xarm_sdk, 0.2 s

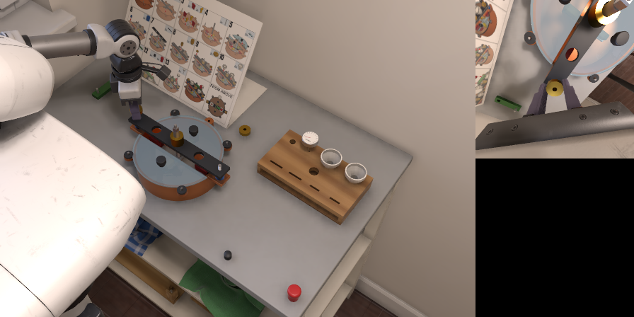R 602 247 947, 0 0 -100, -73 -69 0, 30. Base. Camera 10 -496 1949, 49 36 -80, 59 -80 1
arm.set_servo_cartesian([602.3, 247.2, 947.0, -179.9, 0.0, -46.5])
arm.set_gripper_position(235)
base.move(0.0, 0.0, 0.0)

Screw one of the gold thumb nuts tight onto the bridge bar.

arm.set_servo_cartesian([602.2, 247.3, 935.8, -179.9, -0.1, -46.6])
arm.set_gripper_position(0)
